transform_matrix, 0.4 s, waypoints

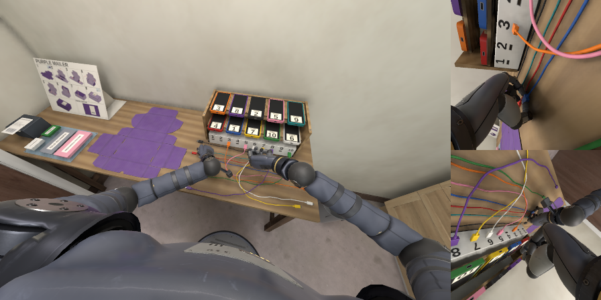R 506 -22 155, 93 31 -20, -37 76 -53, 0, tips 21 44 80, 18 47 124, 6 43 74, -10 41 66, -22 38 59. L 494 236 -1, 6 59 -81, -100 0 -8, 5, tips 16 -33 106, 18 -64 107, 6 -43 74, -10 -40 66, -21 -39 59. Base. Head 14 55. Camera 118 17 668, 56 14 -82, 24 -97 0
right matrix: 0.013 -0.372 0.928 0.506 -0.564 0.764 0.314 -0.022 -0.826 -0.528 -0.199 0.155; gripper: 0.000; thumb: 0.021 0.044 0.080; index: 0.018 0.047 0.124; middle: 0.006 0.043 0.074; ring: -0.010 0.041 0.066; little: -0.022 0.038 0.059
left matrix: 0.042 -0.997 0.065 0.494 -0.811 0.004 0.586 0.236 -0.584 -0.077 -0.808 -0.001; gripper: 0.005; thumb: 0.016 -0.033 0.106; index: 0.018 -0.064 0.107; middle: 0.006 -0.043 0.074; ring: -0.010 -0.040 0.066; little: -0.021 -0.039 0.059
base: 0.000 0.000 0.000
head: 0.241 0.960

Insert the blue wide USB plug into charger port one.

right matrix: 0.010 -0.374 0.927 0.508 -0.573 0.758 0.312 -0.022 -0.819 -0.535 -0.207 0.155; middle: 0.006 0.043 0.075; ring: -0.010 0.040 0.067
left matrix: 0.034 -0.998 0.060 0.493 -0.809 0.008 0.588 0.237 -0.587 -0.069 -0.807 -0.007; gripper: 0.000; thumb: 0.018 -0.038 0.103; index: 0.019 -0.056 0.104; middle: 0.006 -0.043 0.071; ring: -0.010 -0.040 0.063; little: -0.021 -0.039 0.058
head: 0.243 0.959
